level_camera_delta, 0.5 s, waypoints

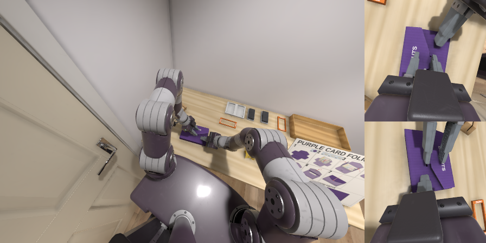R 140 764 352, -53 71 47, 27 -38 89, 0. L 92 755 400, 55 83 -12, -30 6 -95, 32. Base. Camera 1584, 0 84 54, 100 0 0

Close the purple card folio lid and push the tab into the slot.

R499505498499500499501 L499506498500500500498 B500500500
